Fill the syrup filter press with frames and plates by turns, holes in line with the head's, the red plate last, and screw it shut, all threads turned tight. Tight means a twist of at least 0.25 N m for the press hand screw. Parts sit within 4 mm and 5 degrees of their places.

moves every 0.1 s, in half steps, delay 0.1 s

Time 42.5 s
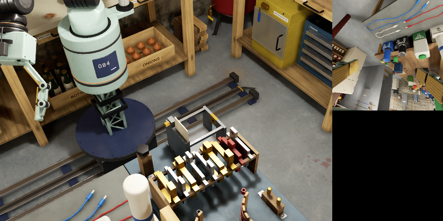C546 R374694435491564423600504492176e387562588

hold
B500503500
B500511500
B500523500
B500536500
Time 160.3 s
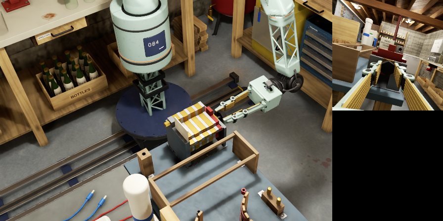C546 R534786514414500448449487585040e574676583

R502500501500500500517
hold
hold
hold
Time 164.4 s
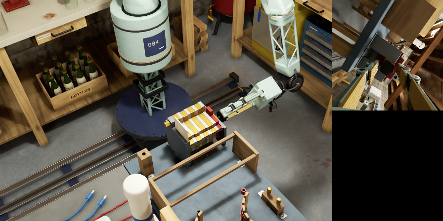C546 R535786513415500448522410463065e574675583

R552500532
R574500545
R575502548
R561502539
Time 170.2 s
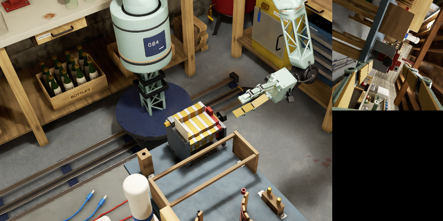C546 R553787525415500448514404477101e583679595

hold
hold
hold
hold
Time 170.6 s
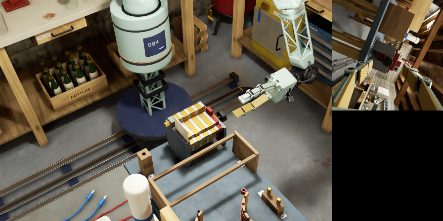C546 R553787525415500448514404477101e583679595

done
